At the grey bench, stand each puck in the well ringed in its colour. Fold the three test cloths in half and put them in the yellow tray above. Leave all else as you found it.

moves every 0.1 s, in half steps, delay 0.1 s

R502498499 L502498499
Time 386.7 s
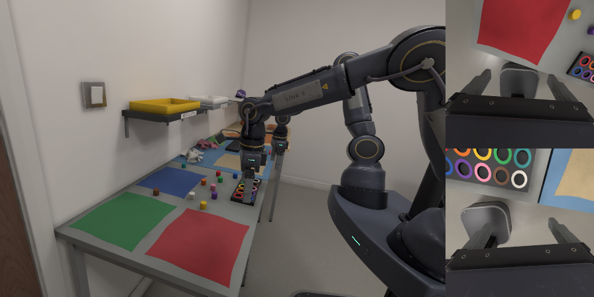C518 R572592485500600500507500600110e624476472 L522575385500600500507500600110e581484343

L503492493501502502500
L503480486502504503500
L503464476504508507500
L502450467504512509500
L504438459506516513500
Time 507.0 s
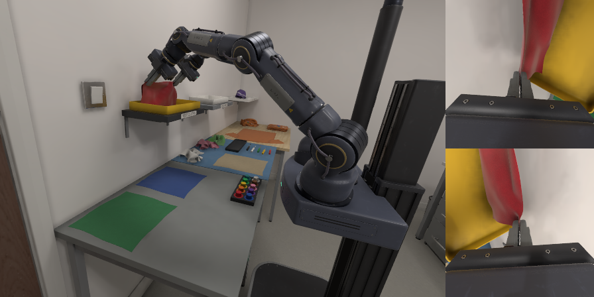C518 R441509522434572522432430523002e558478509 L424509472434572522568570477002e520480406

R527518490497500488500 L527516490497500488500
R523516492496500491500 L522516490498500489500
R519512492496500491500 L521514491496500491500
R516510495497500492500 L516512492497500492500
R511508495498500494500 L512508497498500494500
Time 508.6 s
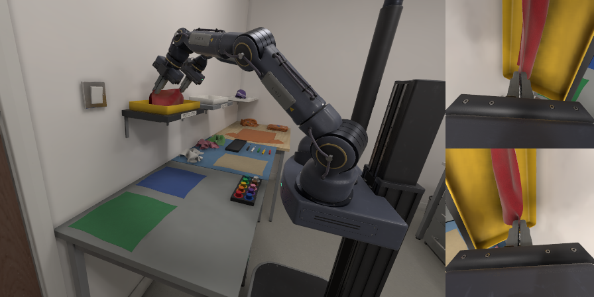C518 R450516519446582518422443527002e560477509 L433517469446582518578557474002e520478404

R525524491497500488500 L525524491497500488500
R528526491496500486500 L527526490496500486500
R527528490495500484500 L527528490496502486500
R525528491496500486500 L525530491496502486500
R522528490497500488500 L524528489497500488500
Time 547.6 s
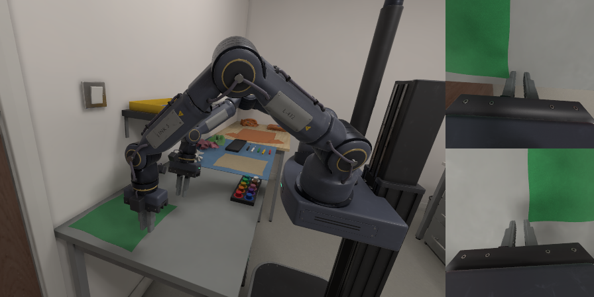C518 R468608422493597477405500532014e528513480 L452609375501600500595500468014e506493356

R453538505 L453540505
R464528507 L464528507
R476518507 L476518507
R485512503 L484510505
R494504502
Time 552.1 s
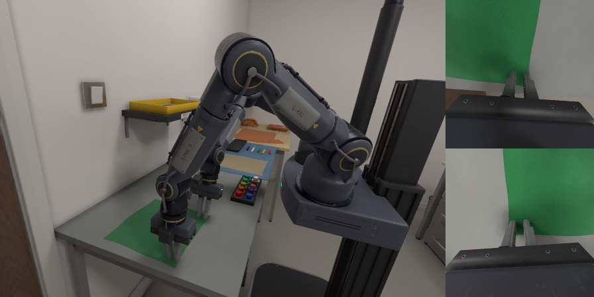C518 R492620411492597477406500533014e529510472 L475620364499600500595501468014e509492350

R520502494 L522502493
R517502496 L517502496
hold
hold
hold
R503492501 L506494501
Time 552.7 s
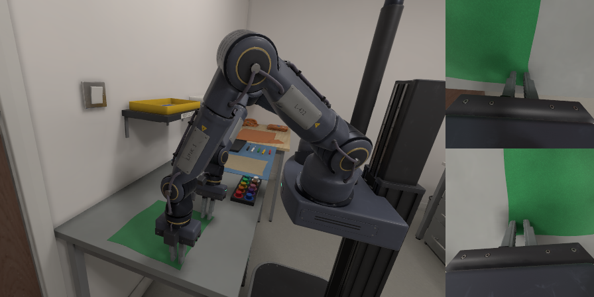C518 R494620410492597477406500533014e529508471 L478620363499600500595501467014e510491350

R499482503 L503484501
R490474507 L489474505
R477474513503500498516 L476472511500500500516
R461482521511500495500 L459480518
R452492525517500493531 L447490521500500500532
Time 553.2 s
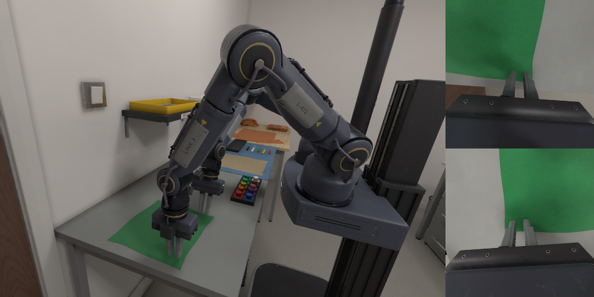C518 R491615412493598479406500533014e530507473 L475616364500600500595500468015e511489350

R448498527518500495500 L439496524
R449500529518500495500 L437498525
R451502528518500495500 L443500523
R454502525518500495500 L450502519
R463506520514500496500 L459506515
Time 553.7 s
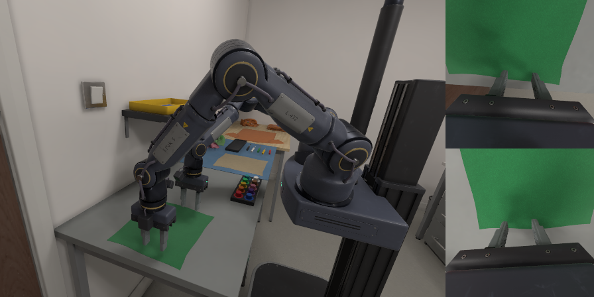C518 R477615419499600495406500533045e528514467 L459616370500600500595500468046e506495353

R474510515 L471510514
R485514510 L482512509
R493512507 L492510506
R499506503 L500506500
hold
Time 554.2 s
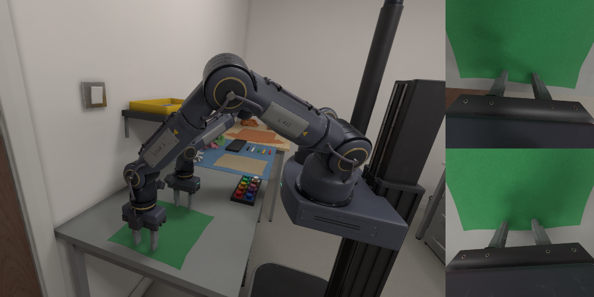C518 R472618421501600500406501533045e527521463 L453619372500600500595500468046e503501355

hold
hold
R501500502 L501498502
R500504500 L501500502
R500506500500498500500 L501504502498500501500
R503508501 L501506502
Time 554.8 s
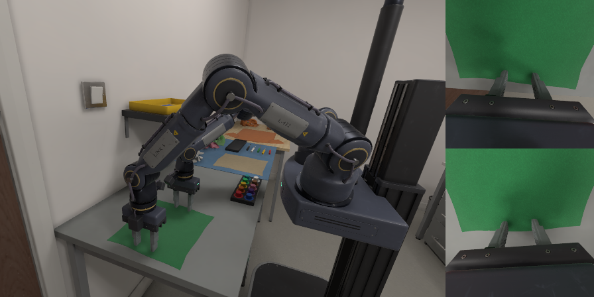C518 R472619421500600500406500533045e527522463 L453619372500600500595500468046e503501355

R503506501 L504506502
R501506502 L503506501
R501504502 L503504501
L501504502
R501504502
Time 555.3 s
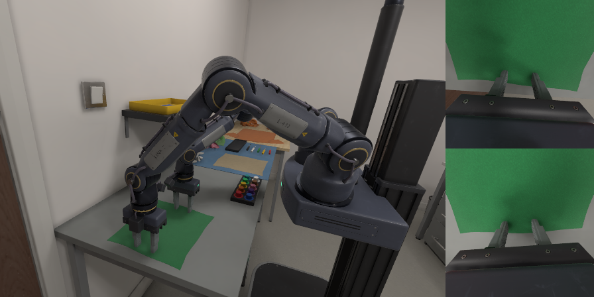C518 R472621421500600500405500532045e526523462 L453620372500600500595500468046e502502356

hold
hold
R501504502501500502495 L503504501500500500494
hold
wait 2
R501504502498500501497
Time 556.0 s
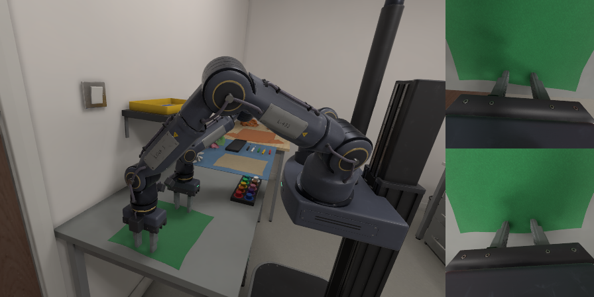C518 R472621421500600500405500532041e527523462 L453620372500600500595500468041e502502356

hold
R501504502500500500496 L503504501500500500493
hold
R503504501500500500497
hold
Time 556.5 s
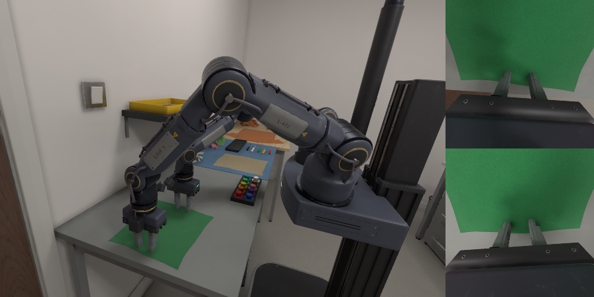C518 R471621421500600500405500532032e526524462 L453620372500600500595500468035e502502356

R504504502500500500496 L503504501500500500494
hold
R504504502500500500497 L503504501500500500497
hold
R504504502500500500495 L503504501500500500495
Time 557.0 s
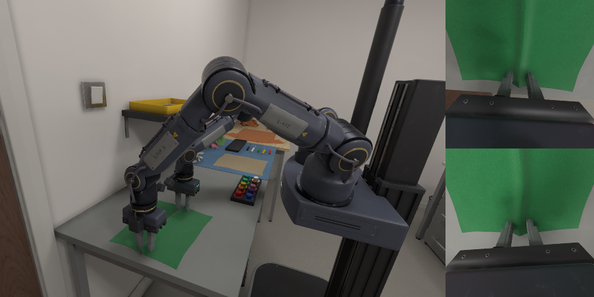C518 R472621421500600500405500532026e526523462 L453620372500600500595500468027e502502356

hold
R503504501500500500497 L503504501500500500497
hold
R503504501500500500495 L503504501500500500494
hold
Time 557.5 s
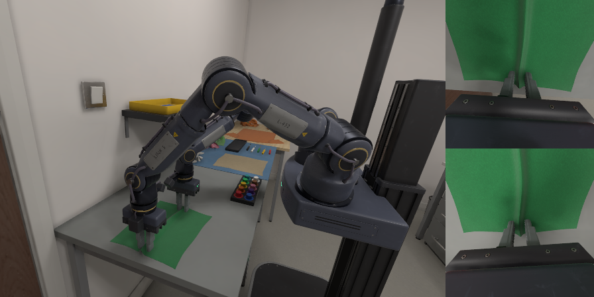C518 R472621421500600500405500532015e526523462 L453620372500600500595500468015e502502356

R504504502500500500494 L503504501500500500494
hold
R504504502500500500497
hold
R502504503500500500506
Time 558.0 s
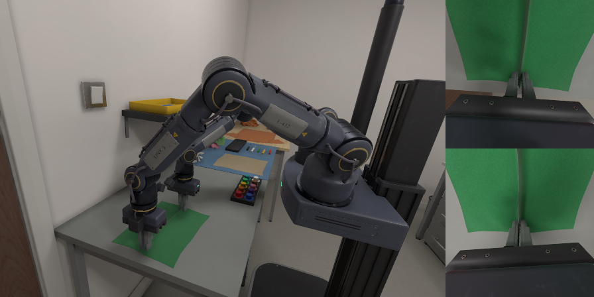C518 R472621421500600500405500532002e526523462 L453620372500600500595500468007e502502356

hold
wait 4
R504504502500500500495 L503504501500500500495
hold
hold
hold
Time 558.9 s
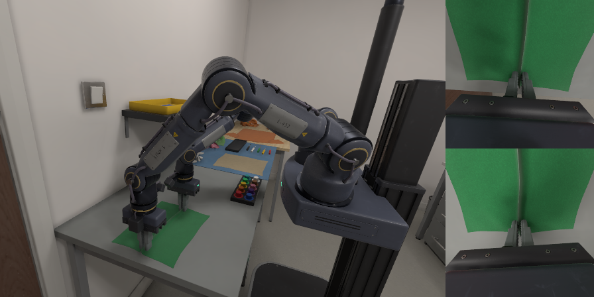C518 R472621421500600500405500532002e526523462 L453620372500600500595500468007e502502356

hold
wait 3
R501498502 L504498499
R501492502e500504507 L504492499
R503482501 L504482499
R504474502 L504472502
